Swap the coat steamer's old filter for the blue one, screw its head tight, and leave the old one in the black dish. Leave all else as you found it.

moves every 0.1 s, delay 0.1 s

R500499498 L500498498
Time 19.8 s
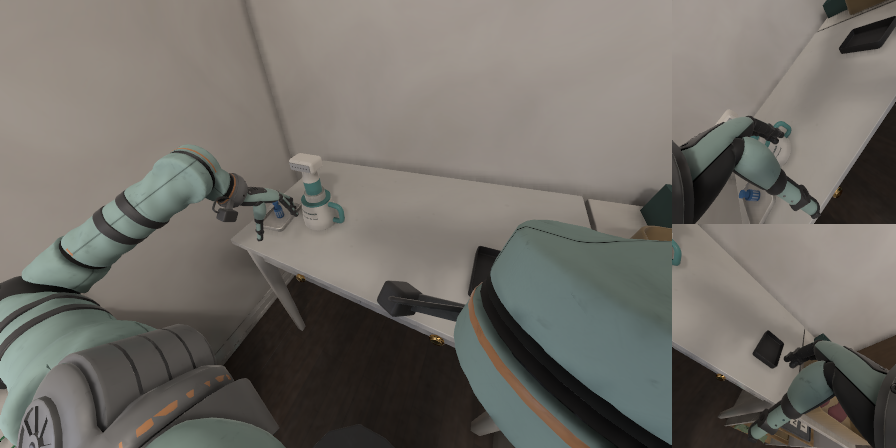C542 R533567278500600500567500574081t513490603i518589604m503590605e585507234 L454580346500600500433500426081t513510603i518411604m503411605e380559291 E543533

E490498
L500498499 E466494
R500498499 E433489
E402485
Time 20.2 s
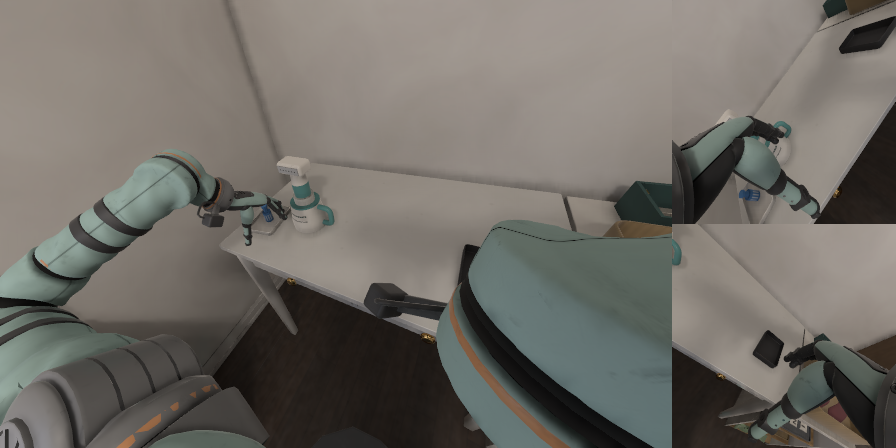C541 R529567280500600500561500579081t513490603i518589604m503590605e584507240 L445580342500600500439500421081t513510603i518411604m503411605e375559281 E538532

E384482
E383481
E400484
E431489
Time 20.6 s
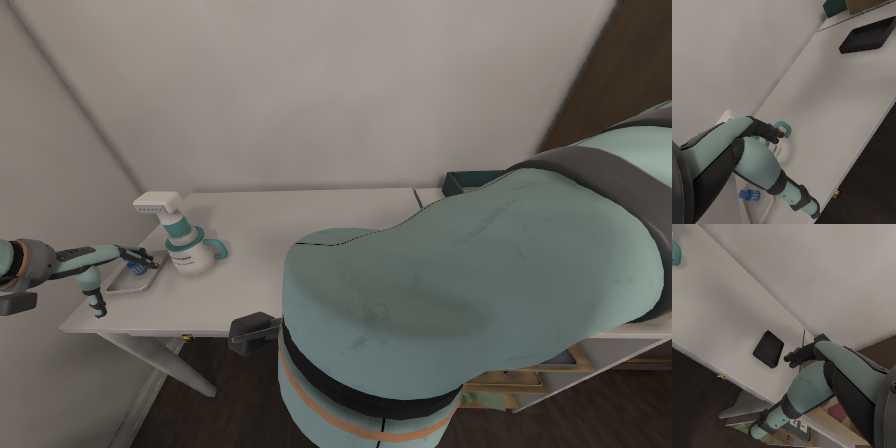C540 R501568287500600500518500598081t513490603i518589604m503590605e569508277 L399581303500600500482500402081t513510603i518411604m503411605e364560217 E510527

hold
R501499499
hold
hold
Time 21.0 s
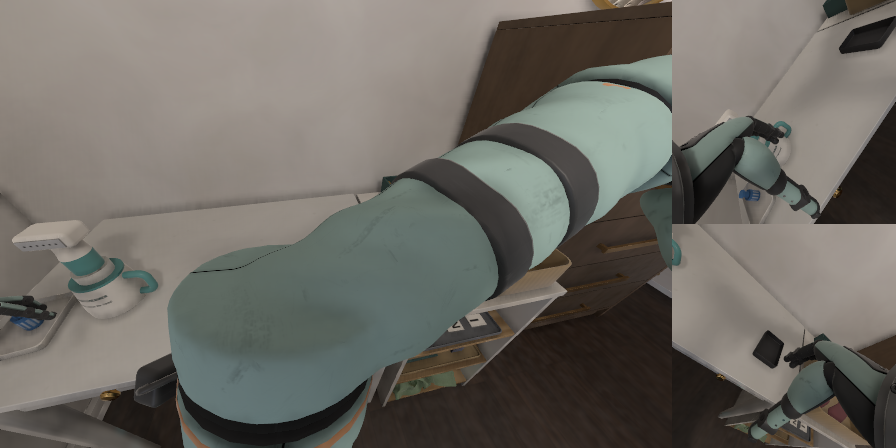C538 R491569286500600500500500600081t513490603i518589604m503590605e559508288 L387581284500600500500500400081t513510603i518411604m503411605e368560193 E500526

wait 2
R503498500500501500500
R511497508500505500500t500502501i500497501m500499500 Lt500496501i500502501m500501500
R520495517500509500500t500512503i500493502m500496501 Lt500484504i500510503m500506501
R529493525500513500500t500502501i500498501m500498500 Lt500496501i500503501m500502500
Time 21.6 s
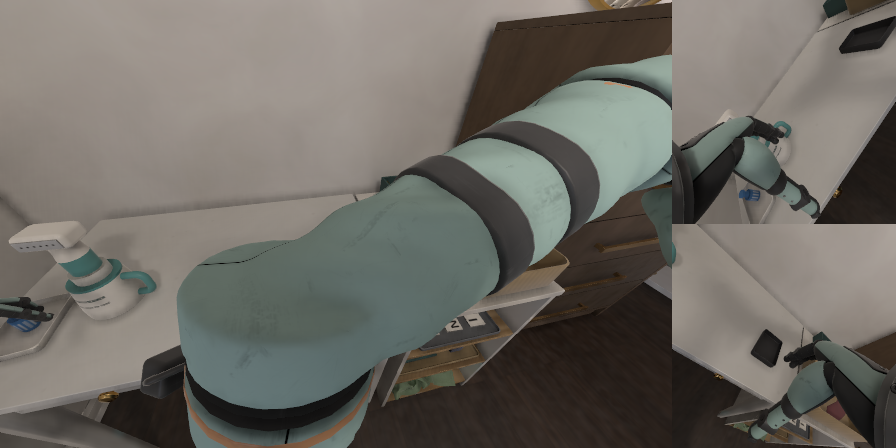C538 R493568288500600500503500600081t513490603i518589604m503589605e561508288 L387581284500600500500500400081t513510604i518411604m503411605e369560193 E500526

R536492531501517500500t500508502i500496501m500498500 Lt500502500i500499500m500501500
R538491534501518500500t500520502i499488502m500494500
R538490534500518500500t500499500i500499500m500501500 Li500498499
R538491534500518500500t500508501i500495501m500497500
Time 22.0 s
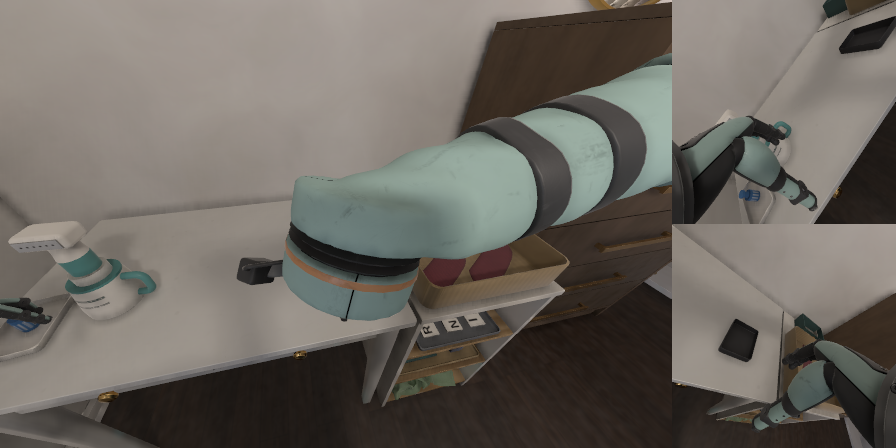C538 R507565301500600500527500596071t513501606i518581606m503586606e574507286 L387581284500600500500500400080t513506605i518414605m503413605e368561193 E500526

R538491534501518499500t500488497i500507498m500501499
R538491534501519499500t500492498i500505499
R538491534501519499500t500491498e515502495
R538491534501518500500e512504497
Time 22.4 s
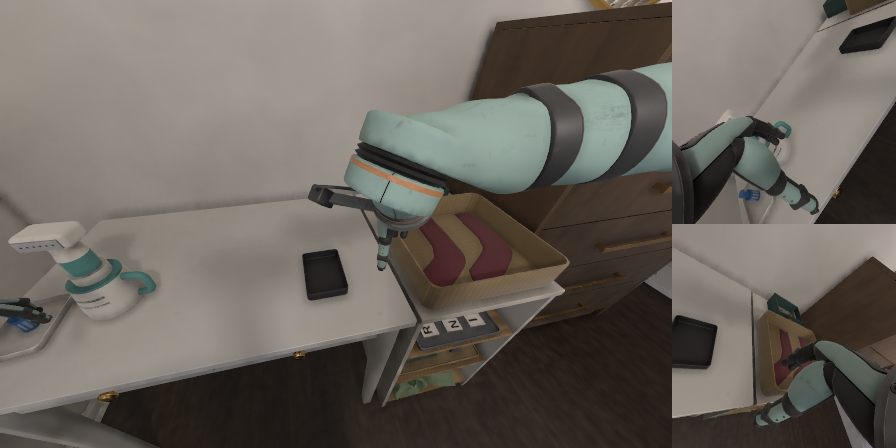C538 R523562317500600499552501585073t513499605i517583606m503585605e584507282 L387581284500600500500500400081t513508604i518414605m503413605e368561193 E500526

R537491533501517500500e510503497
R532492527501515499500
R524494521501514499500
R513495511501521499500
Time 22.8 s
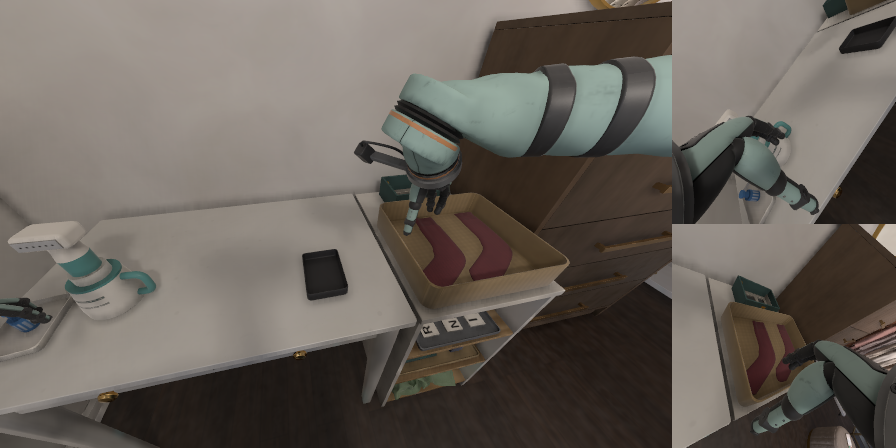C538 R538559331499600499572501569078t513495605i518585606m503585605e588508280 L387581284500600500500500400081t513508604i518414605m503413605e368561193 E500526

R504497503501531500500
R501498499501540500500
R500500498500546499500
R501500499500548499500e462497509
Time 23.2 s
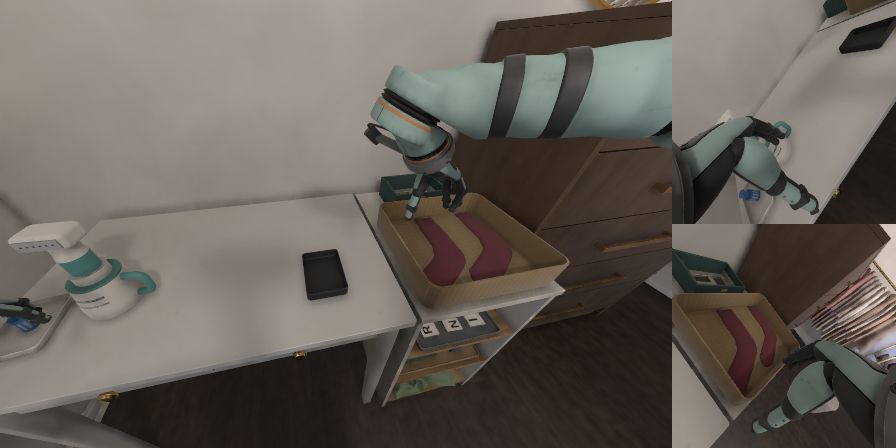C538 R542558334499600500596501529078t513494604i518585606m503585605e580506283 L387581284500600500500500400081t513508604i518414605m503413605e368561193 E500526

R501499499500549500500e463497506
R501498499500549500500
R501498499500548500500e472504505
R502499498500548500500
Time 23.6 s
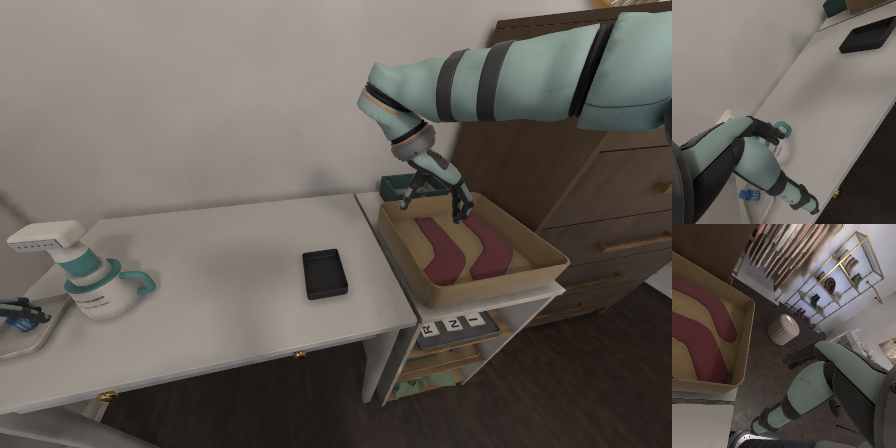C538 R542558334500600500589500455078t513494604i518585606m503585605e565505286 L387581284500600500500500400081t513508604i518414605m503413605e368560193 E500526

R502498498501548500500
R501500499500548500500
R501500499500548500500
R501499499500548500500e524514505
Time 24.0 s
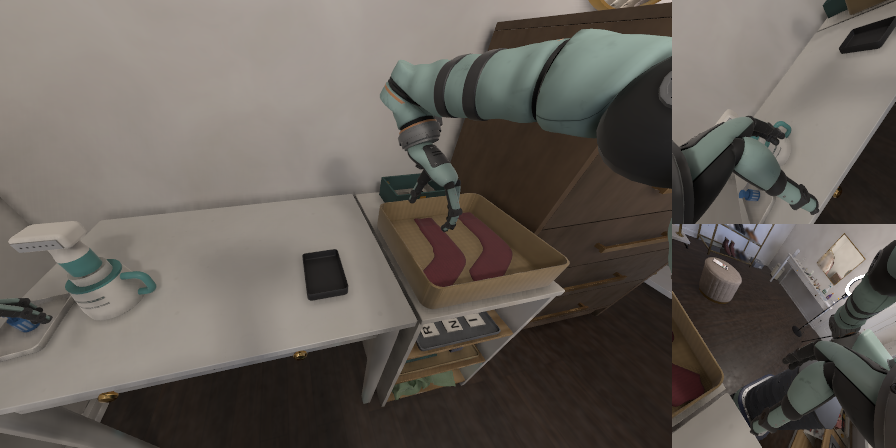C538 R542558334500600500534500406078t513494604i518585606m503585605e559509289 L387581284500600500500500400081t513508604i518414605m503413605e368561193 E500526

R503499498500548501500
R503499497500545500500
R502499497500540500500
R500499498501532501500
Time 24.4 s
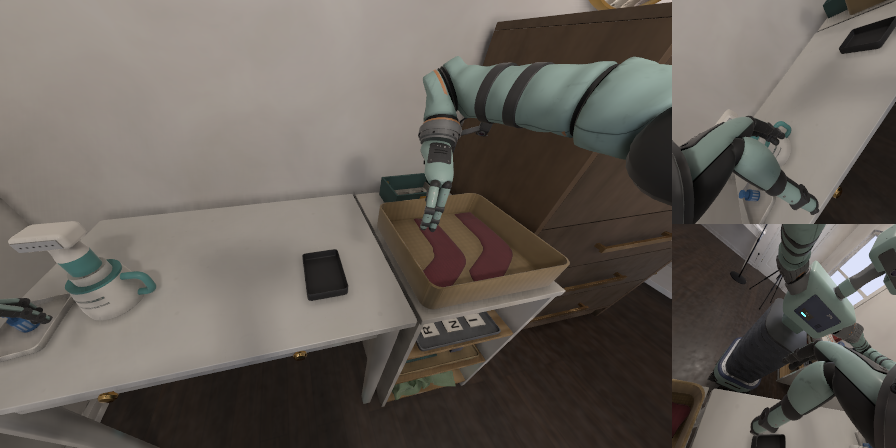C538 R542558334501600500463500407078t513494604i518585606m503585605e574515290 L387581284500600500500500400081t513508604i518414605m503413605e368561193 E500526

R500499498501523501500
R500498498500513501500
hold
hold
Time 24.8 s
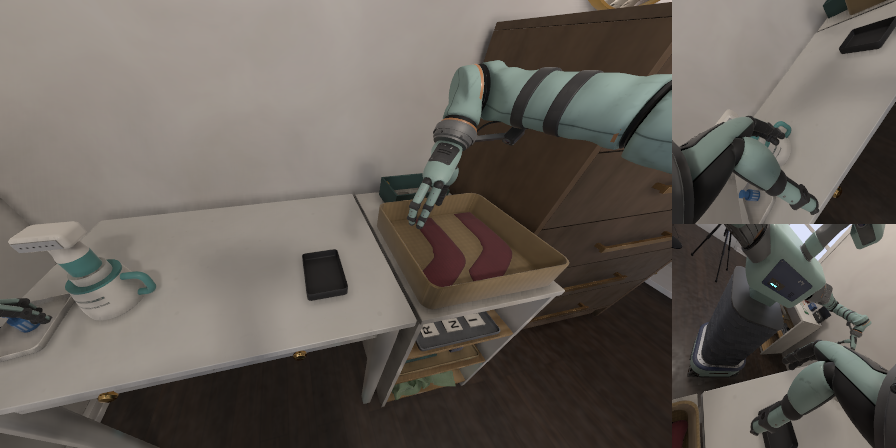C538 R542558334500600500432500427078t513494604i518585606m503585605e585517287 L386581284500600500500500400081t513508604i518414605m503413605e368561193 E500526

R501499499
hold
L502497498
hold
L501497498
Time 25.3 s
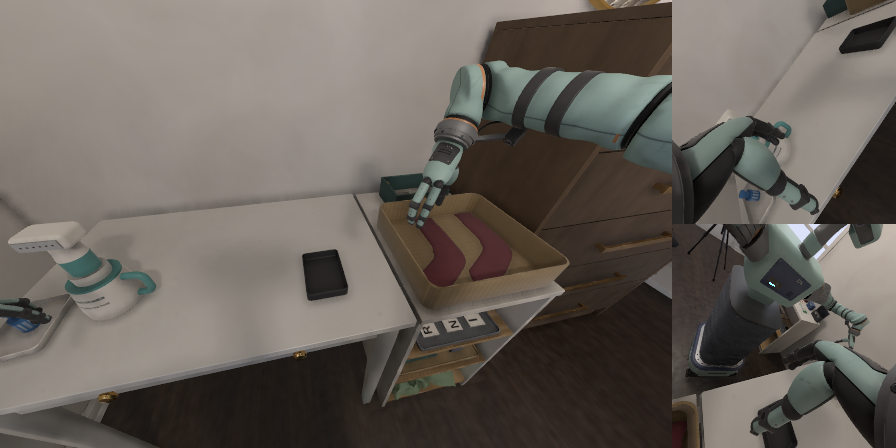C538 R542558334500600499432499427078t513494604i518585606m503585605e585517287 L387581284500600500500500400081t513508604i518414605m503413605e368561193 E500526

hold
hold
hold
L502499500
L503500502501499498500
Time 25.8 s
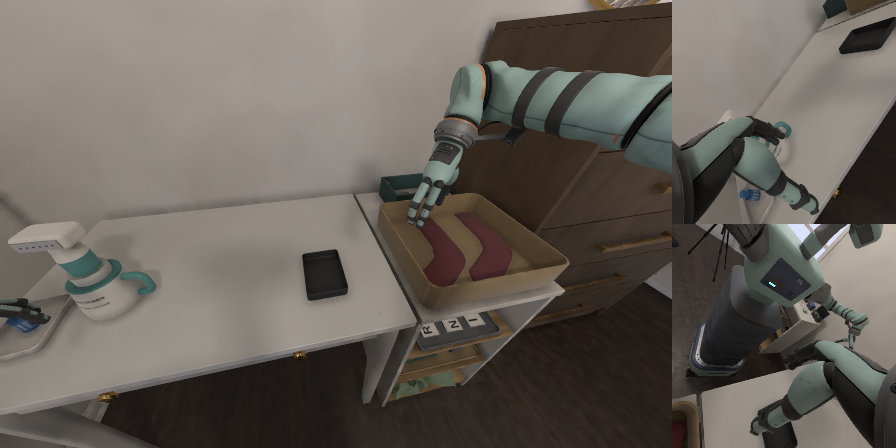C538 R542558334500600500432499427078t513494604i518585606m503585605e585517287 L387581283500600500500500400081t513508604i518414605m503413605e368561193 E500526

L504501505502497495500e498509506
L506502510503496493500e499513510
L509503514504496490500e498516512
Re497498500 L512504518505495487500e499521517
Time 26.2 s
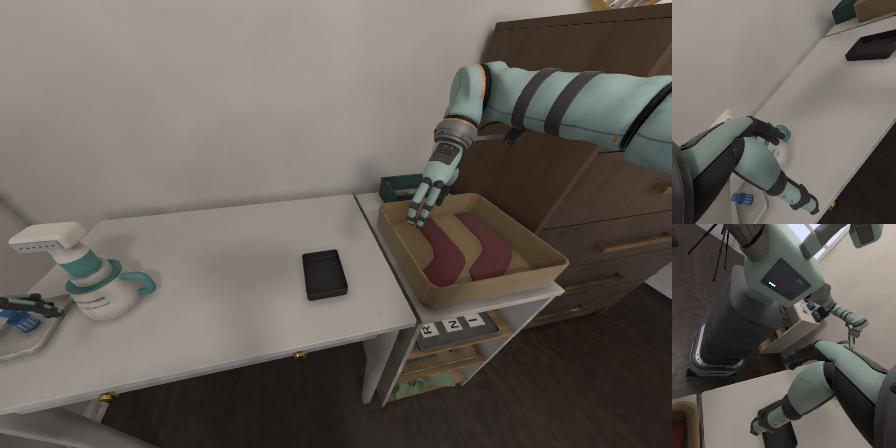C538 R542558334500600500432500427078t513494604i518585606m503585605e585517287 L389582287509600503505503400081t513508604i518414605m503413605e368564195 E500526

L516504524505494485500e499525522
L521503528505494483500e499524526
L527504531505494481500e501527532
L533501536505495480500e503528538
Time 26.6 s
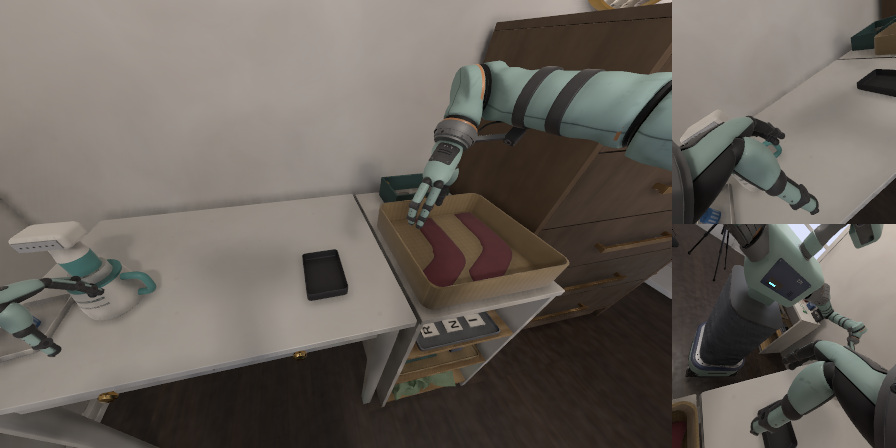C538 R542558334500600500432500427078t513494604i518585606m503585605e585516287 L398585299532594512515507401081t513508604i518414605m503413605e368573204 E500526

L540498540504497479500e505525544
L547494541503498479500e507522550
L554489540502499479500e511520555
L561484539502501479500e514514558
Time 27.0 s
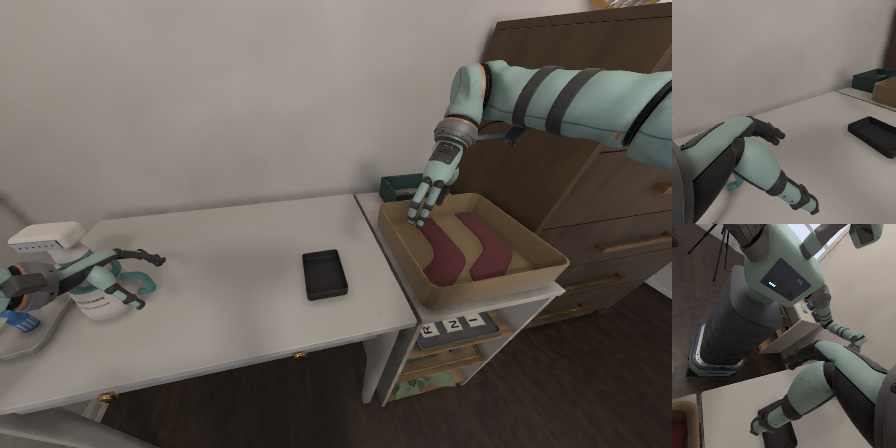C538 R542558334500600500432500427078t513494604i518585606m503585605e585516287 L417583317559579517521505402081t513508604i518414605m503413605e369584223 E500526

L567480536501503481500
L571476531500504483500
L573473526500505485500e523493560
L575471520500506488500e524484558
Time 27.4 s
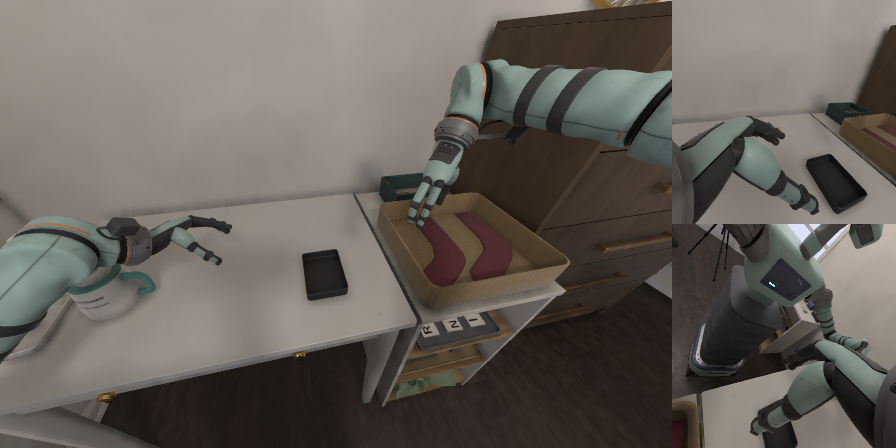C538 R542558334500600500432500427078t513494604i518585606m503585605e585516287 L447574333579560514517500402081t513508604i518414605m503413605e376586249 E500526

L574471513500506491500e525478554
L570472506500506493500e526474548
L565474501500506495500e527470542
L559477498500505497500e526467536
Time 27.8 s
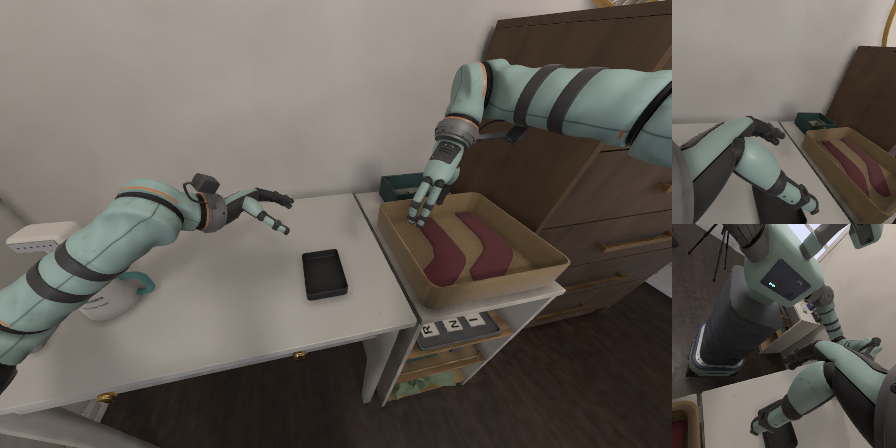C538 R542558333500600499432499427078t513494604i518585606m503585605e584516286 L479562338587549505508497400081t513508604i518414605m503413605e387576272 E500526

L553480495501504498500e525467530
L545482493501503499500e523467524
L538485493501503501500e521469519
L531488494502502501500e517472514
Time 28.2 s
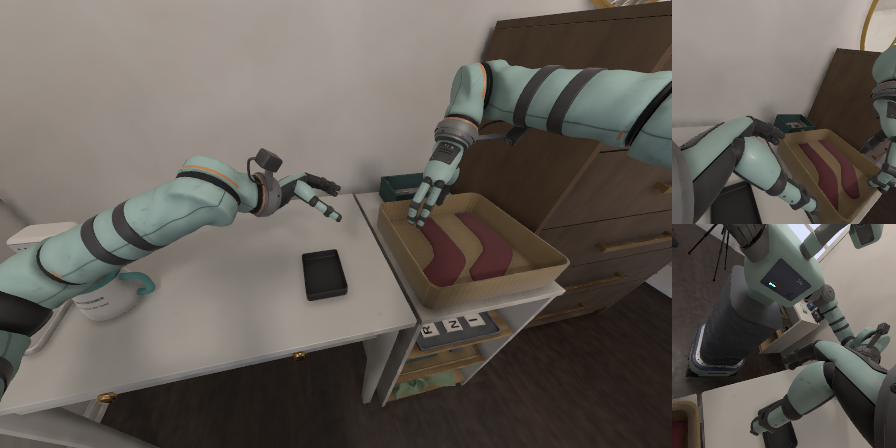C538 R542558334500600499432499427078t513494604i518585606m503585605e584516286 L501555336588548500502497400081t513508604i518414605m503413605e397561286 E500526

L524490495502501501500e514477510
L517492495501501501500e512482507
L511494496e508487504
L506496497e505493503
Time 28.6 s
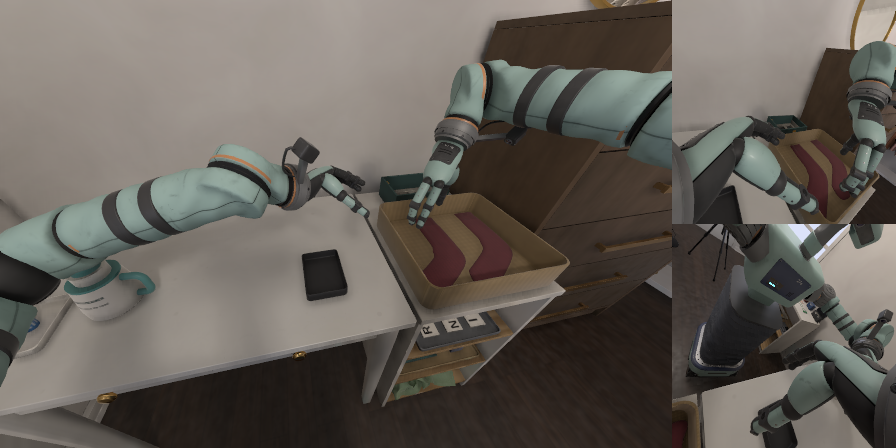C538 R542558334500600500432499427078t513494604i518585606m503585605e584516286 L511551335587549500500499400081t513508604i518414605m503413605e404550290 E500526

L502498498501500500500
hold
hold
hold
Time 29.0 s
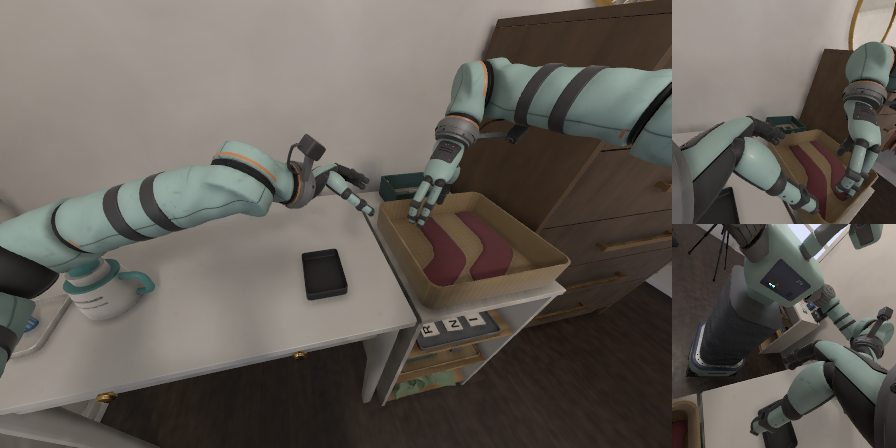C539 R542558333500600500432499427078t513494604i518585606m503585605e584516286 L512551334587550500500500400081t513508604i518414605m503413605e405548291 E500526

hold
hold
hold
L499499499
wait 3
B501501502
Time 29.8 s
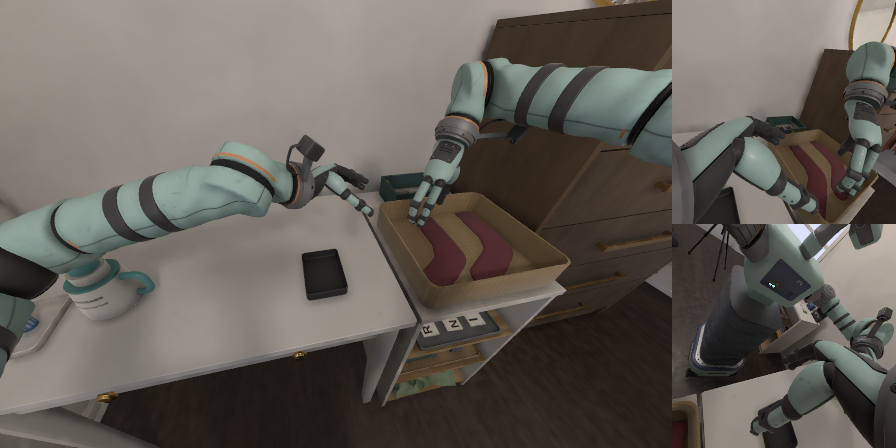C539 R542558333500600500432499427078t513494604i518585606m503585605e584516286 L512551334587549500500500400081t513508604i518414605m503413605e405548291 E500526

B503503508
L499499499 B506507518
B510511529
B513515539
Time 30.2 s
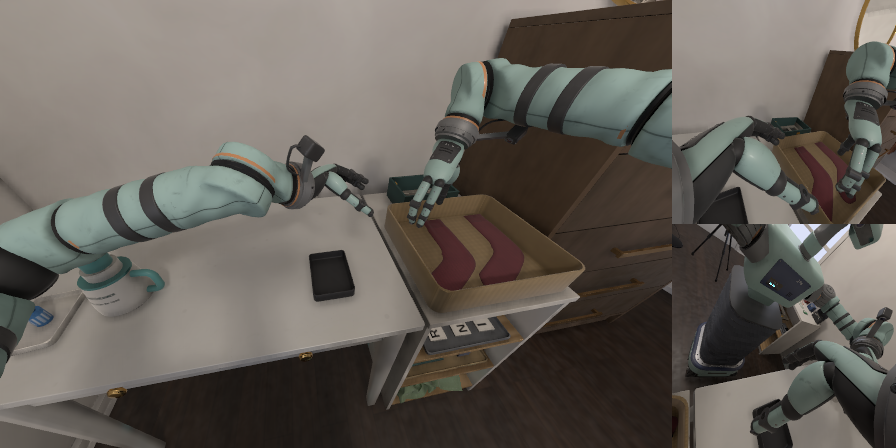C538 R541558334499600500432499427078t513494604i518585606m503585605e585516285 L512551334587550500500500400081t513508604i518414605m503413605e405548292 E500526

B516519547
B519522555
L499498498500500500500 B521525562
B522527567
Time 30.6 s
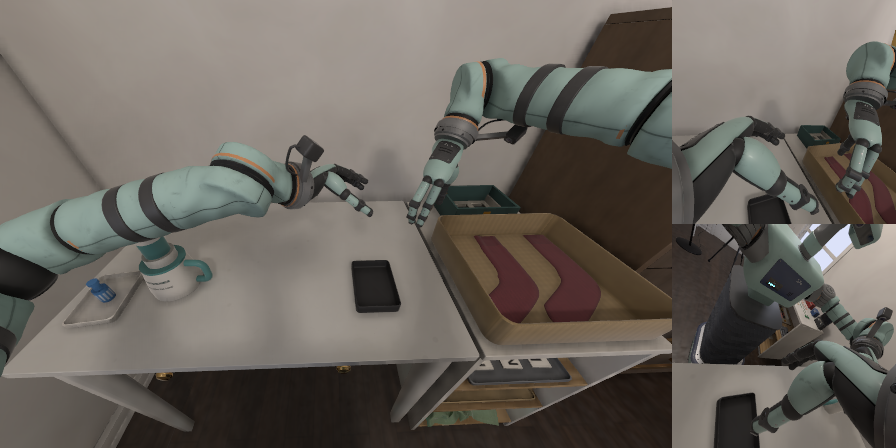C539 R541558333499600499432499427078t513494604i518585606m503585605e587516283 L512551334587550500500500400081t513508604i518414605m503413605e407548292 E500526

L498498498 B524529572
B525530575
B525531577
B525532578
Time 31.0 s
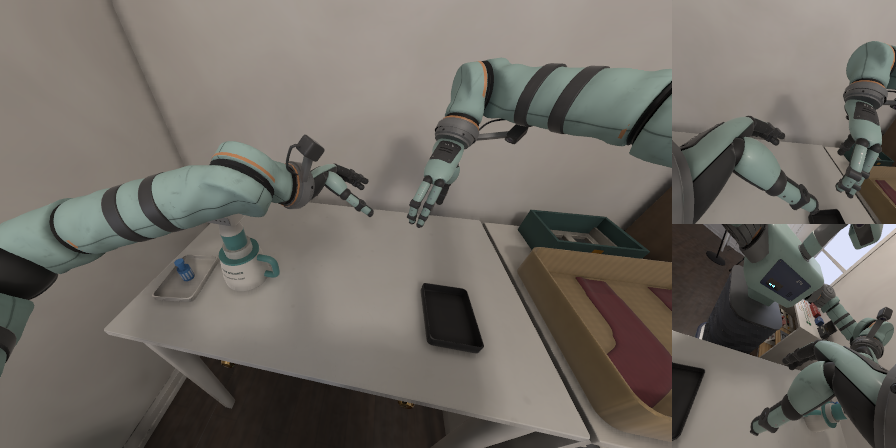C539 R541558333500600499432499427078t513494604i518585606m503585605e588516282 L512551334587550500500500400081t513508604i518414605m503413605e409548292 E500526

B525531576
B525530574
B523528571
B522526565
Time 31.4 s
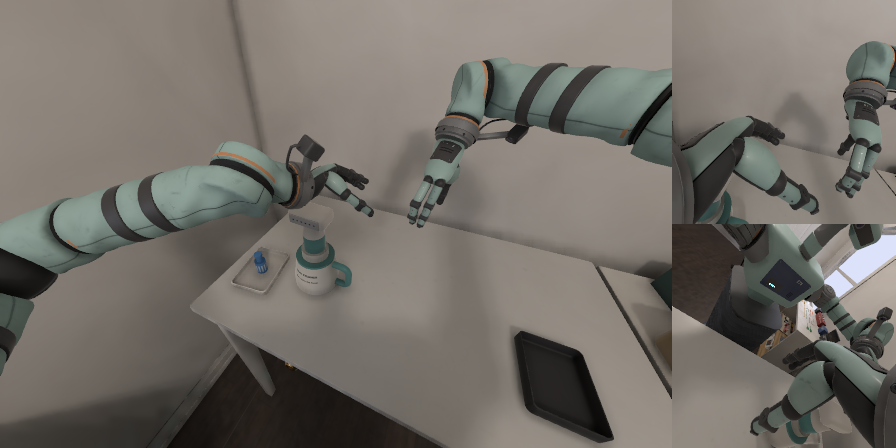C539 R542558333500600499432499427078t513494604i518585606m503585605e589516282 L512551334587550500500500400081t513508604i518414605m503413605e409548291 E500526

B520524558
B517521551
B514517544
B512513535
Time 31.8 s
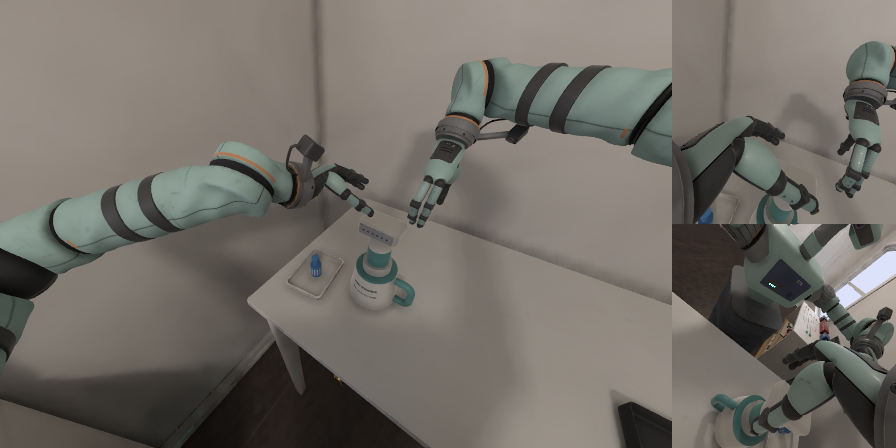C539 R542558333500600499432499427078t513494604i518585606m503585605e588516283 L512551334587549500500500400081t513508604i518414605m503413605e408548291 E500526

B509509524
B505506514
hold
hold
